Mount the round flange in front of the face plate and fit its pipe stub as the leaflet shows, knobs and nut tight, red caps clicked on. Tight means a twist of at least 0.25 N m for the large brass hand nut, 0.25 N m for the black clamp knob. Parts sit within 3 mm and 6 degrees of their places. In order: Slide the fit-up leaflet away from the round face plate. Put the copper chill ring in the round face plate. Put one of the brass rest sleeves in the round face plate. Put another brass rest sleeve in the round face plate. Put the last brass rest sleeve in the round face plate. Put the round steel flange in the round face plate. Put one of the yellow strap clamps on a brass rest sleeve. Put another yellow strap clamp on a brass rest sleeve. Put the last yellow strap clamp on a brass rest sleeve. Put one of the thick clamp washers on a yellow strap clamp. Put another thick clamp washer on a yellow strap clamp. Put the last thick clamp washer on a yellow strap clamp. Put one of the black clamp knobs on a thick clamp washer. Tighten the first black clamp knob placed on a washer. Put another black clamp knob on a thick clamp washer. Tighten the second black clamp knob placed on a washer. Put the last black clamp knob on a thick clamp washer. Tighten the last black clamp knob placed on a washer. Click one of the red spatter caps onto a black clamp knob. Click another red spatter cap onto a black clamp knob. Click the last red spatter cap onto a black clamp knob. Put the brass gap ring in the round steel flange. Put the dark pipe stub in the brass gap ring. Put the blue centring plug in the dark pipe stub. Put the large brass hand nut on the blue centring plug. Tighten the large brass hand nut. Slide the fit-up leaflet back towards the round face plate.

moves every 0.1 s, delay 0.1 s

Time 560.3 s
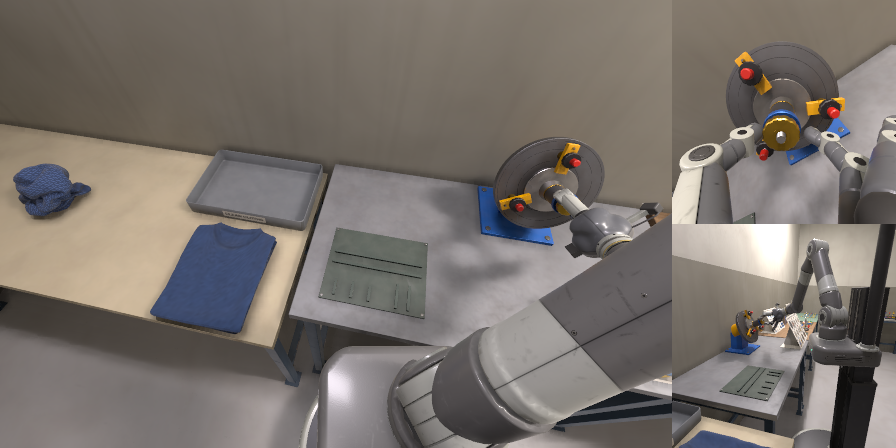C554 R643649367518542589582543462055t500460676i530624657m500538678r470624657e582537281 E500554

R500499500491481460500
R500499500492483463500
R500500500495489476500
Ri500500499
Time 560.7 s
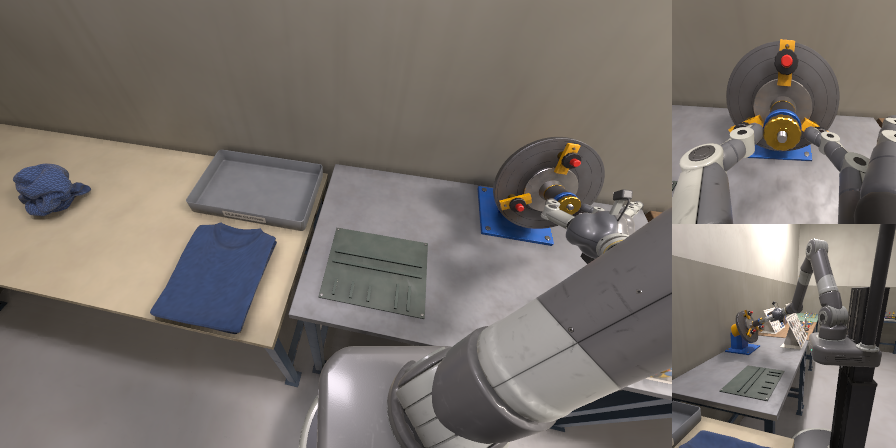C554 R644648367519542589598492483055t500460676i530624657m500538678r470624657e582537281 E500554

R500500500500499499500
Ri500501499
Rt500503500m500497500
Rt500503499m500496499
R500500500500501502500t500512497i500495504m500482495r500496504
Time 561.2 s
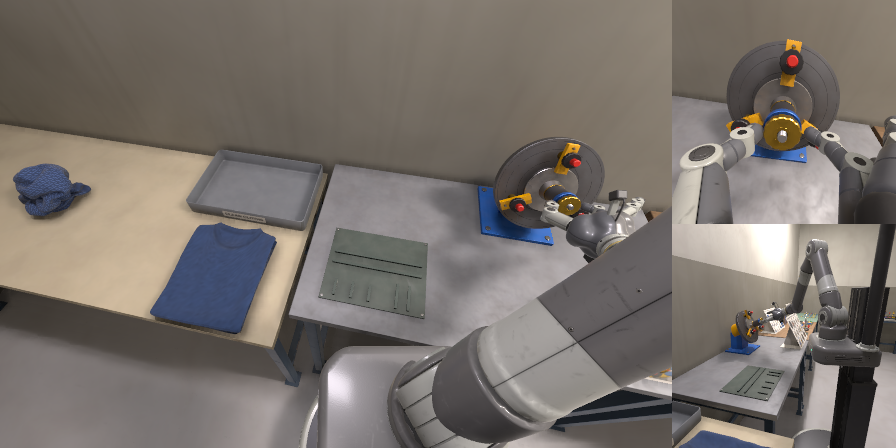C554 R643648367518542589598491484052t500461676i530625656m500537678r470624657e582537282 E500554

R500500500502505510500t500502500i500499500m500498500r500501500
R500499500505510521500t500511498i500497503m500486497r500497503
R500500499507515532500t500518495i500494505m500475492r500494505e502500496
R501500499508519539500t500517495m500477492r500490508
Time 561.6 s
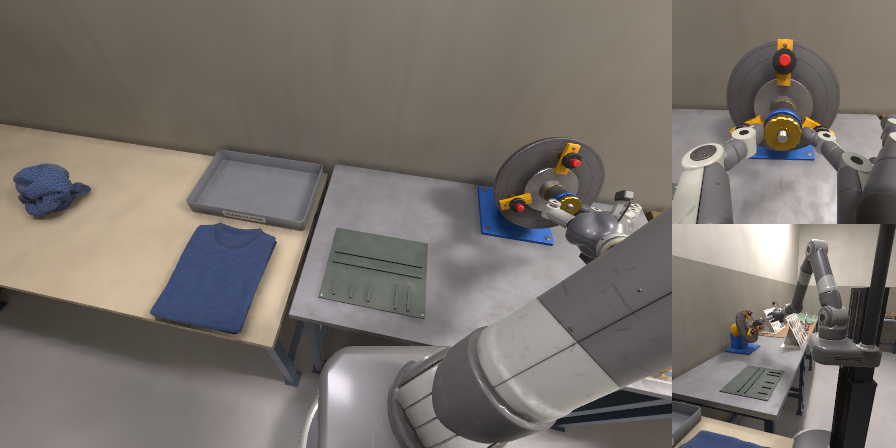C554 R643648367518542589597508476045t500463676i530623658m500532677r470623658e582537282 E500554

R501500499509520542500t500515497i500492506m500481495r500489508
R501500499509520543500t500509498i500492506m500490498r500492505
R501500499509521543500i500492505m500489498
R502499499509521543500i500492505m500491498
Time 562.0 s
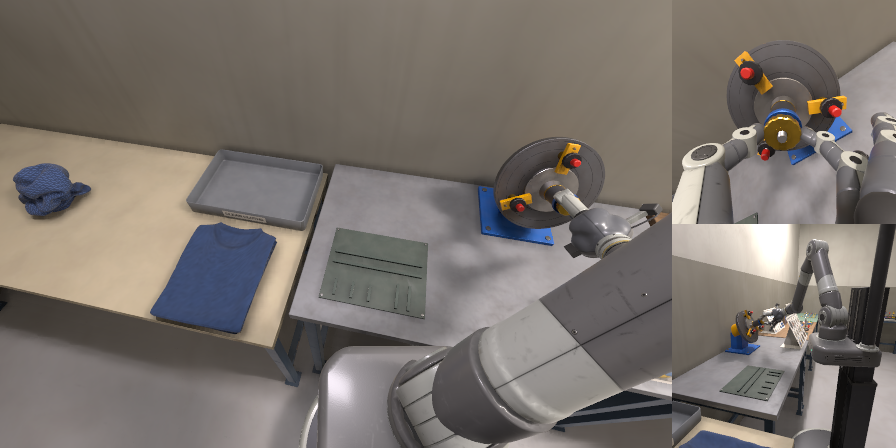C554 R643649367518542589556570455043t500463676i530612667m500530677r470604673e582537281 E500554

R503499499509521543500t500509498i500492505m500492498e502500496
R501501500509521543500i500492505
R500501499509521543500i500492505m500490497
R498501500509520543500t500511498i500494503m500488497
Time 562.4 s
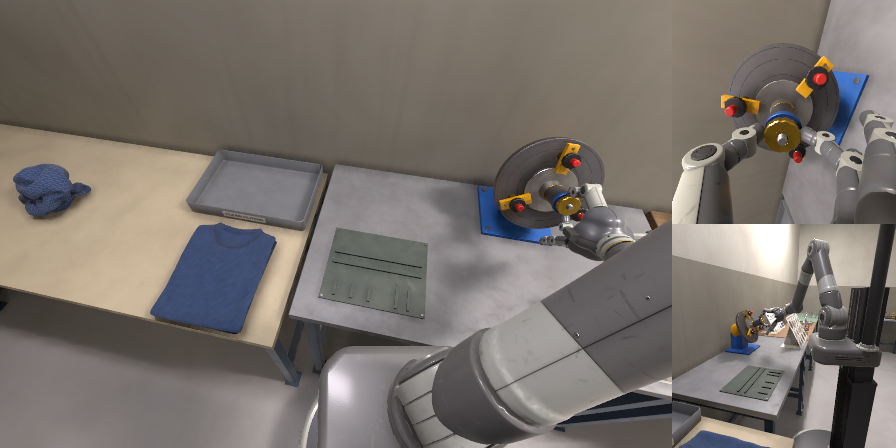C554 R643648367519542589486591460044t500464676i530602673m500531677r470602674e582537280 E500554

R499501500509520543500
R500501500509519541500m500486497
R499500501508518538500i500497501m500487497
R499500501505512525500t500509498m500489497
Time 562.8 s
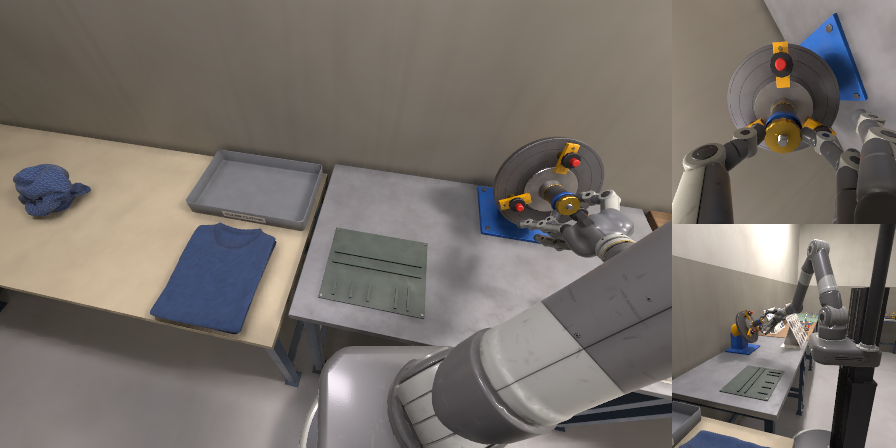C554 R643649367518542589425565485043t500464676i530597675m500531677r470602674e583537279 E500554

R499499501502504510500t500508498m500490497
Rt500505499m500493499
Rt500504499i500501500m500494499r500507496
Rt500503499i500502499m500495499r500506497
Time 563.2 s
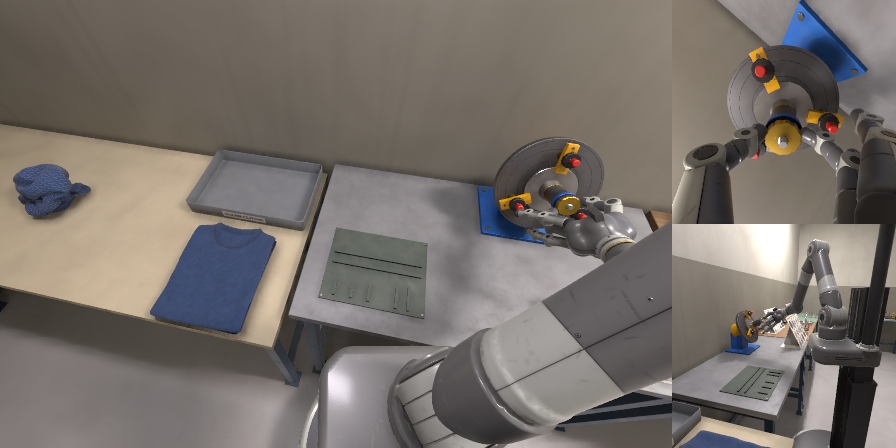C554 R643649367518542589415552492043t500465676i530595676m500532678r470602674e583537279 E500554

Rt500502500i500501500m500498500r500502499
Rt500499500i500499500m500500499r500497502
R499499502t500498500m500501500
R499499503t500497500m500502500
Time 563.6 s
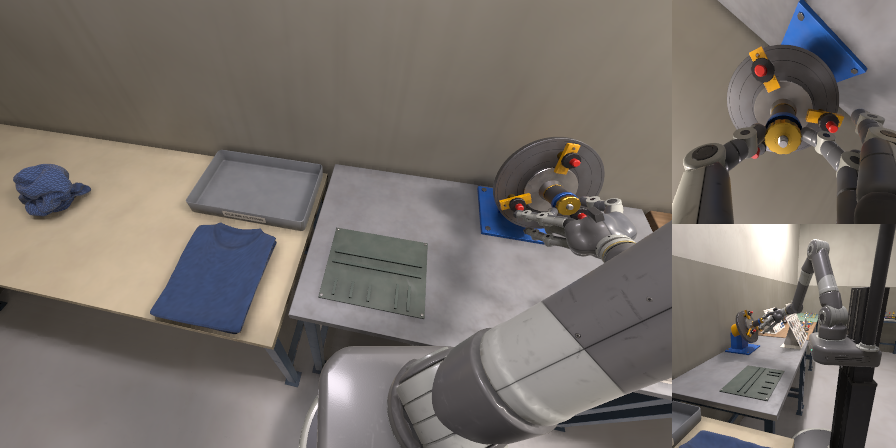C554 R643649367518542589415552492046t500464676i530595676m500533678r470604673e583537280 E500554

Rt500497500m500503500
R499499499i500506498m500503500r500504498
hold
Ri500515491r500512492
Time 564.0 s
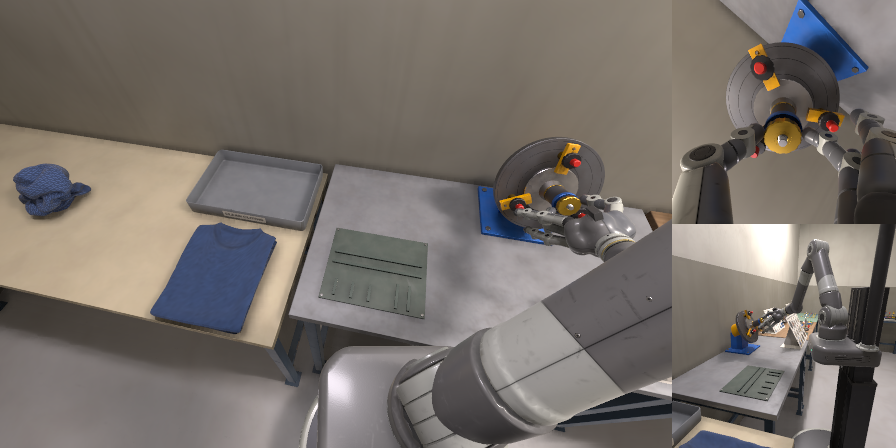C554 R643649367518542589415552492052t500461676i530599675m500536678r470603673e583537279 E500554

Ri500515490m500501500r500510493
Ri500516489m500501500r500514489
Rt500503500i500516488m500498500r500514489
Rt500505500m500495500
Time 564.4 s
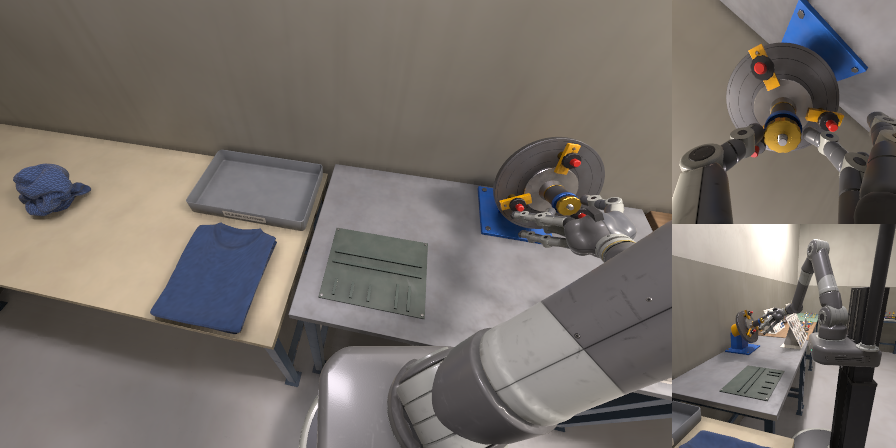C554 R643649367518542589415553492053t500461676i530616664m500537678r470616664e583537279 E500554

Rt500505500
Rt500499500m500496500
Rt500503499
R500500500501502503500t500513497i500495504m500482495r500496503
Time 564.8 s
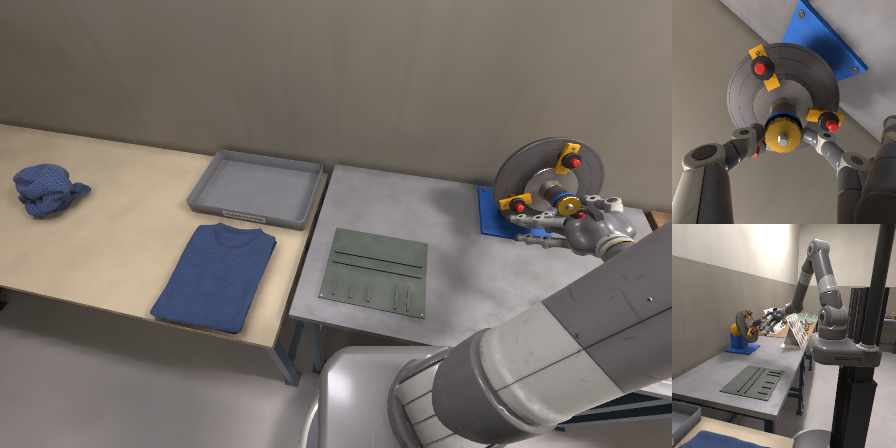C554 R643649367518542589415553492047t500462676i530624657m500533678r470624657e583537279 E500554

R500500500501504507500t500523493i500493506m500470489r500493506
R500500500502505510500t500526491i500492506m500464485r500492506e501500496
R500500500503506513500t500525492i500492506r500492506
R500500499503507515500t500525492i500492506m500464486r500492506
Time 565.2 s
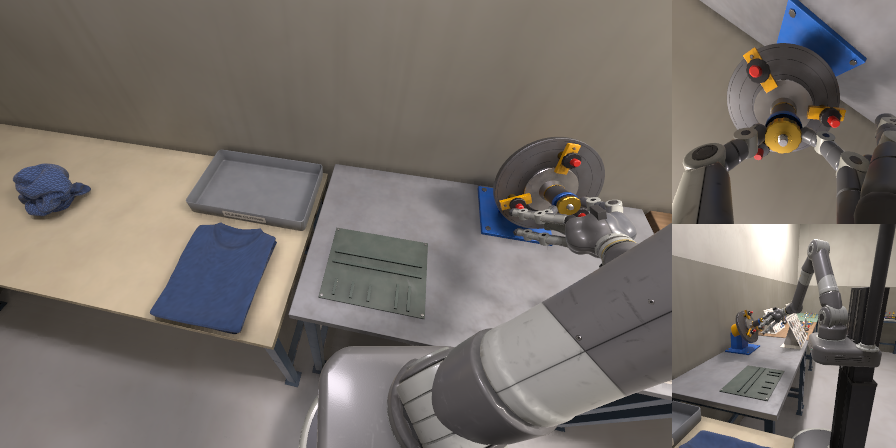C554 R643649367518542589408540500042t500466675i530616664m500531677r470616664e583537278 E500554

R499499500503507515500i500492505r500492505
R499500500500500499500i500492505r500492505
Ri500492505r500492505
Ri500492505r500492505
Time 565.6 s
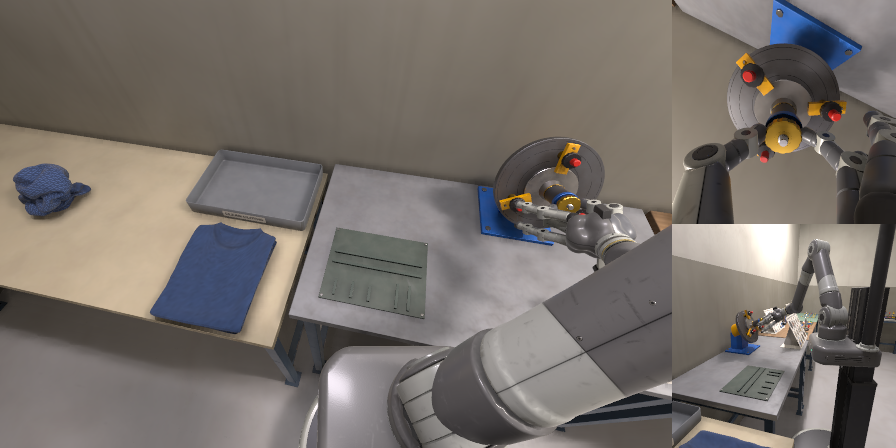C554 R643649367518542589407535502042t500466675i530606670m500531677r470606670e583537279 E500554

R500500500i500492505r500492505
R500500500500500500500i500492504r500493504
hold
R500500500501501502500
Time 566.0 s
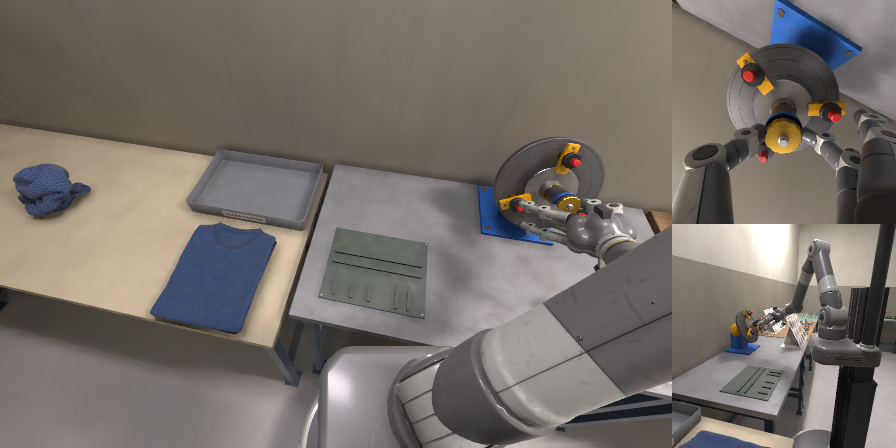C554 R643649367518542589406535502041t500466675i530597676m500531677r470598676e583537279 E500554

R499499499501503505500
R499498499502505509500
R499498499503506512500
R499498498503507513500
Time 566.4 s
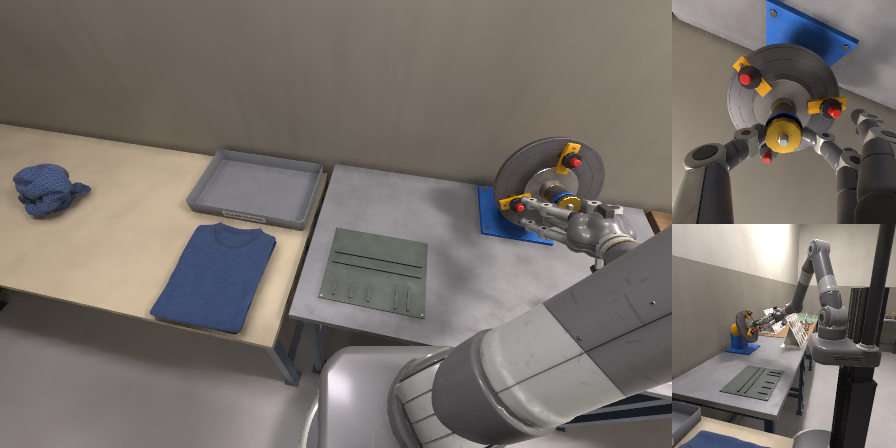C554 R643648367518542589403523508041t500466675i530596676m500531677r470597676e583537278 E500554

R499498498503506512500
R499499498502504508500
R500499498501503504500
hold
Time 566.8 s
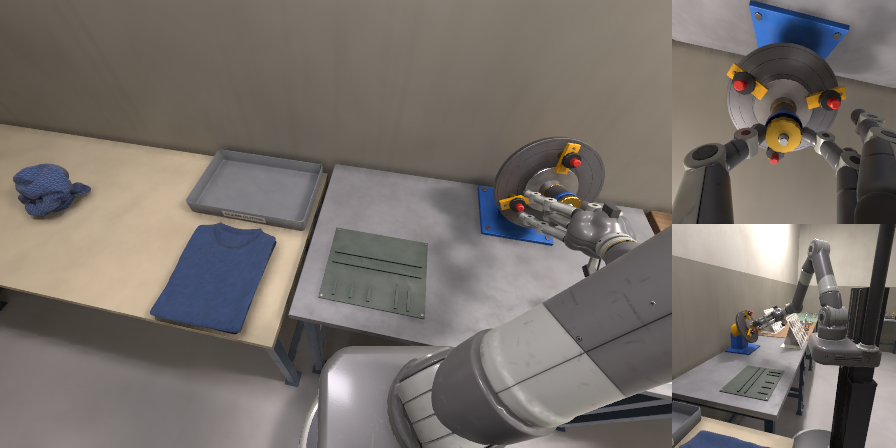C554 R643648367518542589402512514042t500466675i530596676m500531677r470597676e582537278 E500554

hold
R500500500500500500500
hold
hold
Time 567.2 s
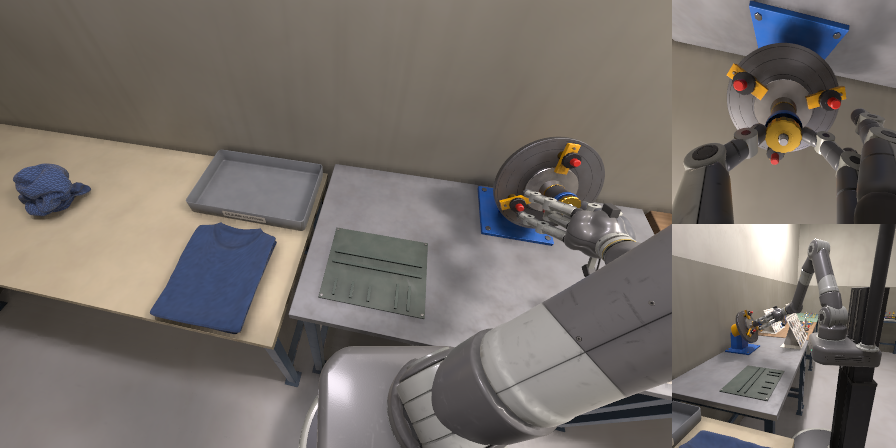C554 R643648367518542589402513514042t500466675i530596676m500531677r470597676e583537278 E500554

hold
R500499498501501502500t500519495i500499500m500472491
Rt500506499m500490498
R500499498t500499500i500501500m500501500
Rt500498500i500501500m500502500
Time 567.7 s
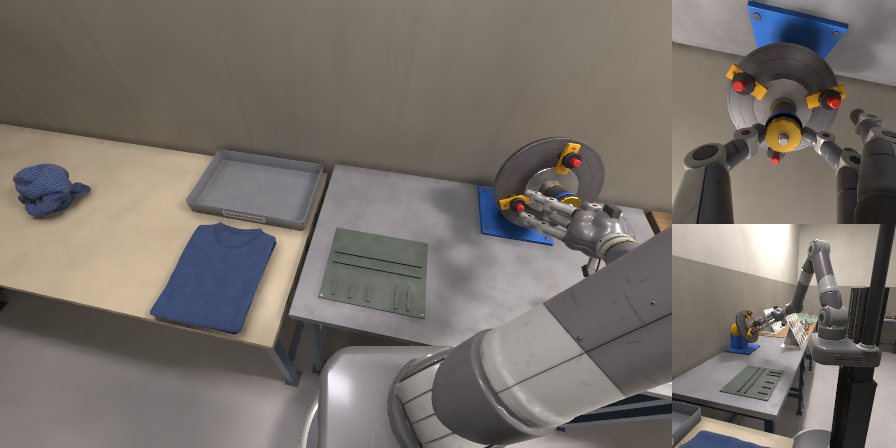C554 R643648367518542589402511514044t500465676i530595676m500532678r470597676e583537278 E500554

R500499499500501501500t500497500m500502500
Rt500496500m500503500
Rt500495500i500514492m500505500r500513492
Ri500519489m500505500r500517490
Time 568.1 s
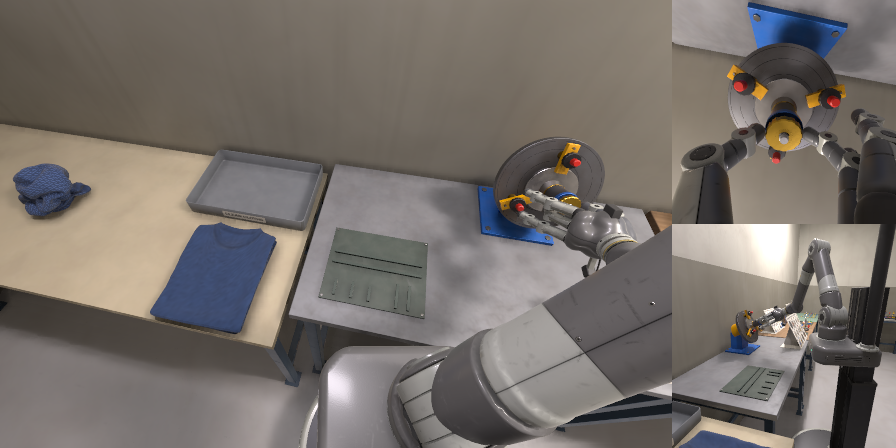C554 R643648367518542589402510515052t500461676i530599674m500536678r470600674e582536278 E500554

Ri500519488r500516490
Ri500515489r500515489
R499500499t500500501i500510492m500500501r500511491
R498496492t500500501i500507494m500499500r500508493
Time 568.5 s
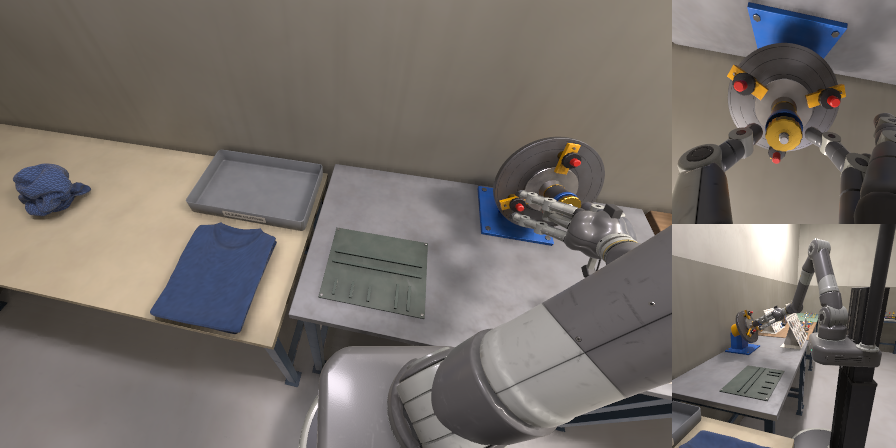C554 R643648366518542589402510515058t500459676i530621660m500539678r470620661e582536278 E500554

R497492483t500501500m500499500r500504496
R495488476r500502498
R494488473i500501499r500502499
R494489476
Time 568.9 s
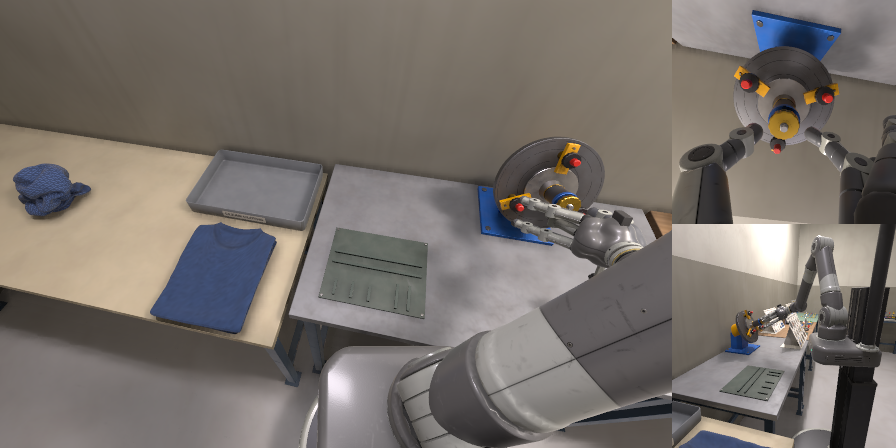C554 R641643357518542589402511515056t500460676i530624657m500539678r470625657e576533273 E500554

R496490480t500499500
R498493487
R498496492
R499498496
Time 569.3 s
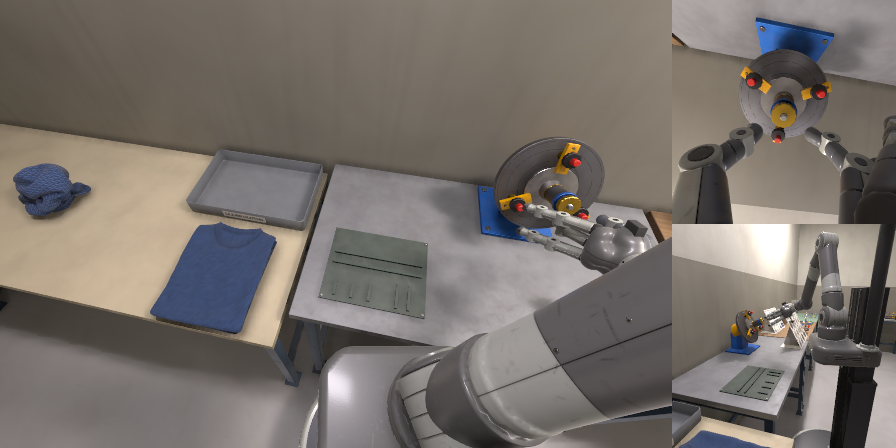C554 R639640350518542589402510515056t500459676i530624657m500539678r470625657e572531270 E500554

hold
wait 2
Rt500497501i500499502m500503501r500498502
R500500500t500485505i500491508m500515504r500490508
Rt500466504i500479515m500527503r500481513
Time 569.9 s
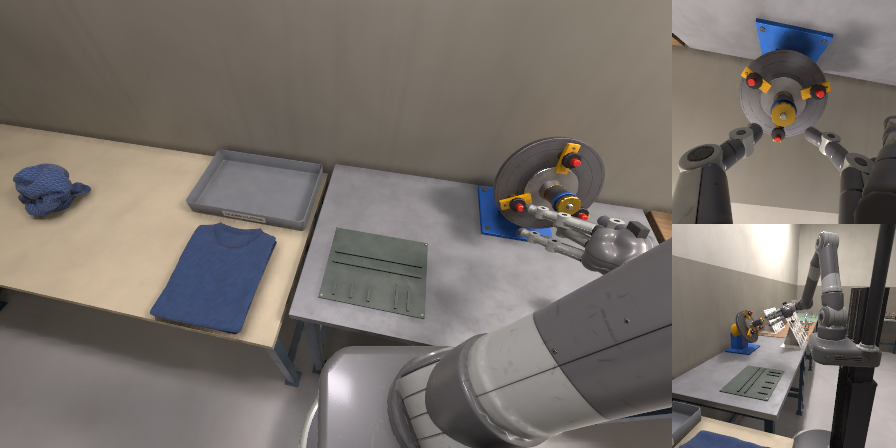C554 R639640350518542589402510515057t500458676i530624657m500539678r470625657e572531270 E500554

Rt500455500i500472518m500541500r500473517
Rt500466497i500475513m500537496r500476513
Ri500485507
Rt500489496
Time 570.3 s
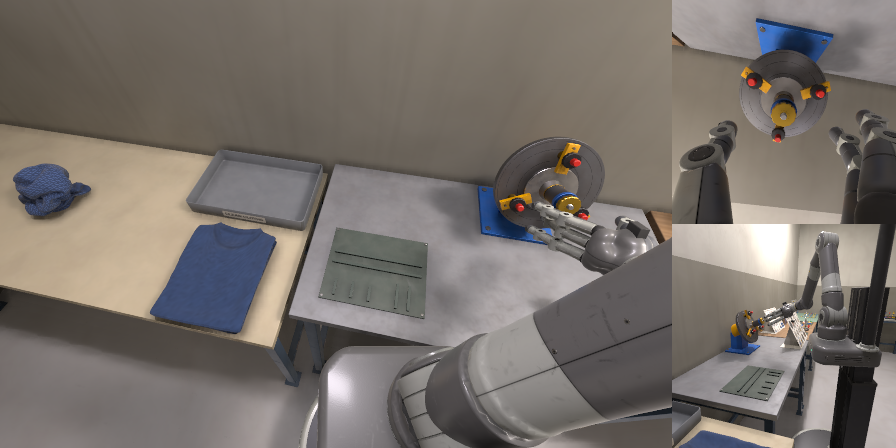C554 R639640350518542589402510515147t500415679i530594676m500585680r470595676e572531270 E500554

Rt500493497
Rt500496498
R502499497500500499500t500507499i500491500m500491500r500491500
R504498491500499498500t500511499i500487500m500488500r500487500
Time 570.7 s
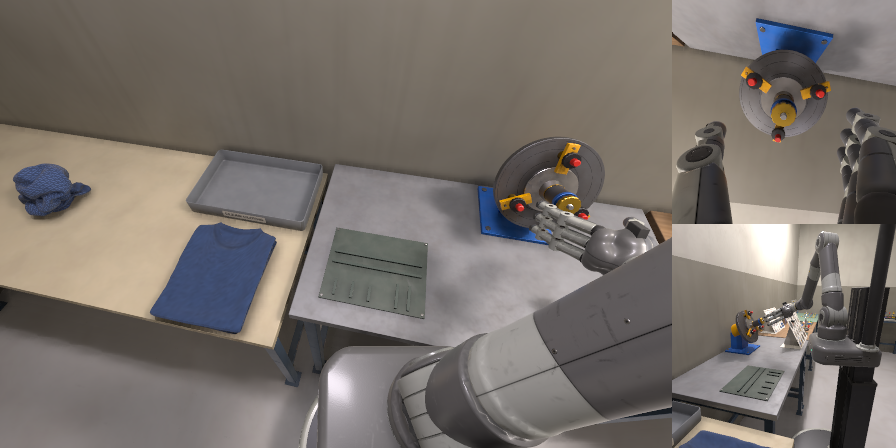C554 R639640350518542589402511515152t500408676i530590678m500589678r470591678e572531270 E500554

R512499486497497494500t500511500i500488500m500489500r500488500
R525502482493495488500t500509500i500489500m500489500r500488500
R535505480488493482500t500507500i500488500m500489500r500488500
R539505479482491478500t500507499i500488500m500489500r500488500
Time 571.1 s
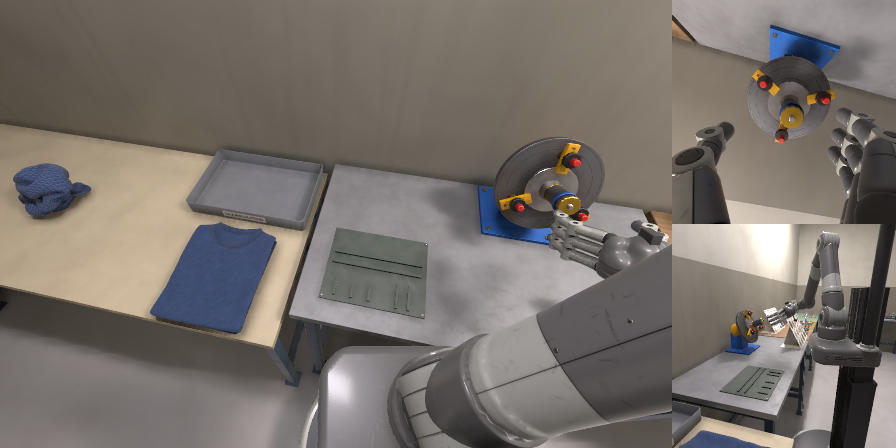C554 R647640343519546587404525508128t500422677i530573678m500573678r470573678e574532269 E500554

R535504480477490477500t500506499i500489500m500489500r500488500
R530501483473489477500t500507499i500488500m500489500r500488500
R525499486471489479500t500508500i500488500m500489500r500488500
R521497489471489483500t500509500i500488500m500489500r500488500
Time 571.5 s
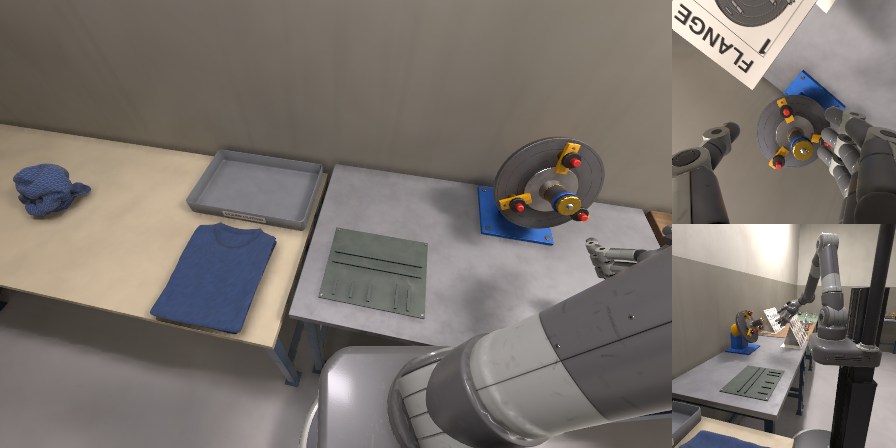C554 R662642334525567570419554477106t500430676i530558678m500559678r470558678e572531270 E500554

R517496492473490486500t500510500i500488500m500488500r500488500
R514495495475491489500t500511500i500488500m500488500r500488500
R511495497476491492500t500511500i500495500m500490500r500495500
R510495498476491493500t500511500i500495500m500495500r500495500
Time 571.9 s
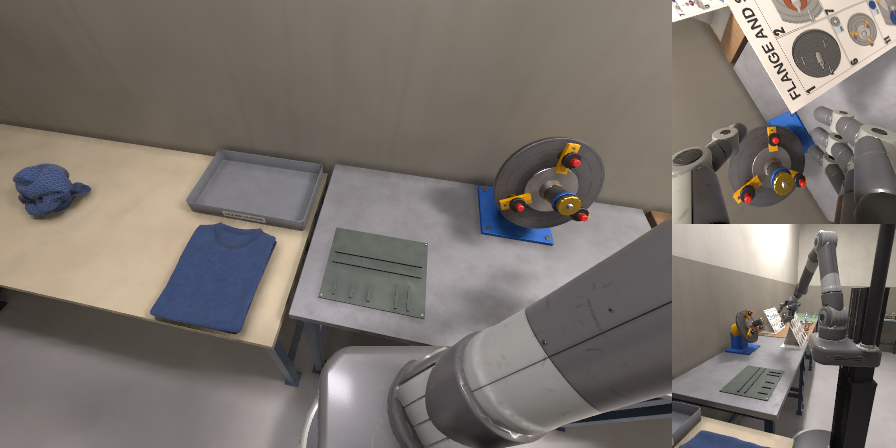C554 R669641331530582548435555447085t500439676i530546678m500547678r470545678e569530273 E500554

R509496499476491494500t500510500m500497500
R509496500477492496500t500512500
R510495501475491497500t500504500i500497500m500496500r500497500e506507523
R511494501470489499500i500499500m500499500r500499500
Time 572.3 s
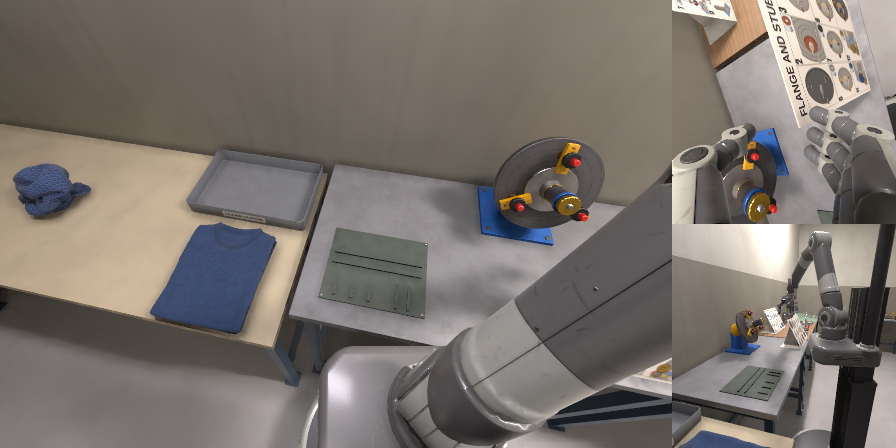C554 R675639329533593518451533420065t500453676i530541678m500541678r470541678e570533284 E500554

R513493502467488500500t500502500i500499500m500499500r500499500
R515493505465488503500t500513498i500494499m500495499r500495499
R515494506465489505500t500504500i500501500m500501500r500501500
R516496506468490506500i500502500
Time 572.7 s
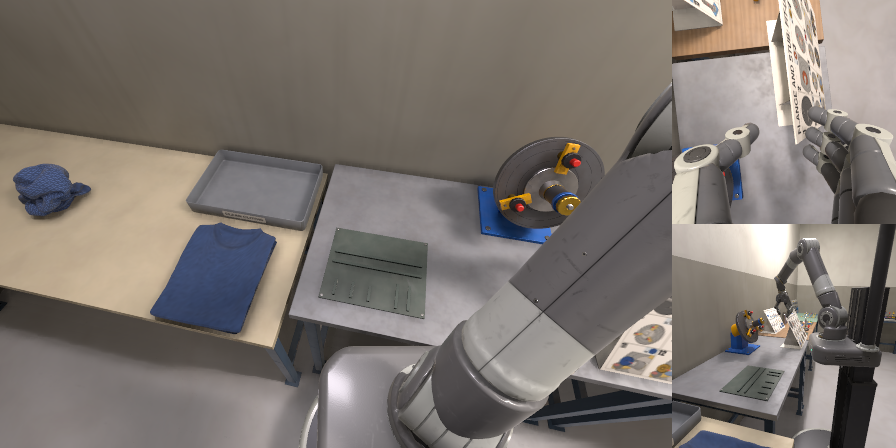C554 R681636329532592478468489406056t500459675i530538678m500538678r470538678e578543302 E500554

R514498505473492507500m500503500
R511501503480495506500
R508504500486497504500
R505507497493499502500
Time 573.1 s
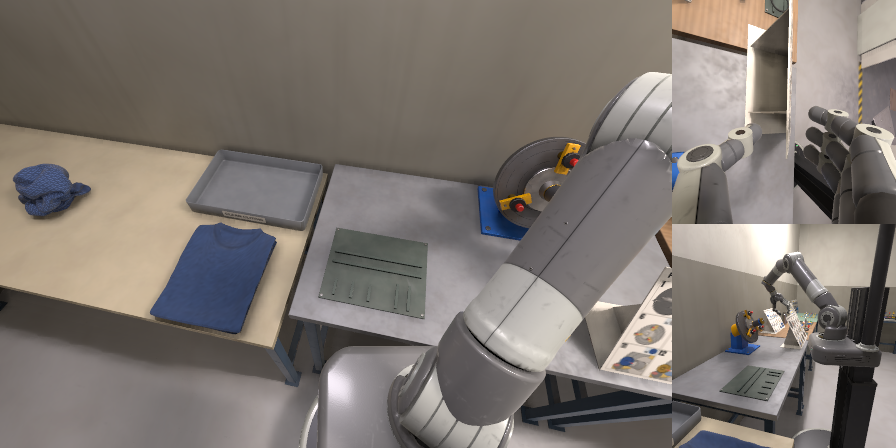C554 R686635329528583452480456413059t500458676i530540678m500540678r470540678e584554314 E500554

R502507496
R501505496
hold
hold
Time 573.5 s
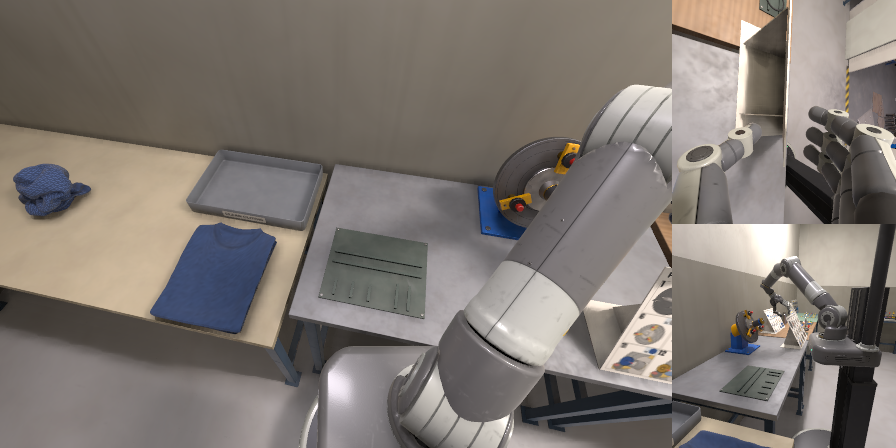C554 R688637328527580447482450415060t500458676i530540678m500541678r470540678e587558317 E500554

hold
hold
R500508494
R501517487500499500500
R503521484
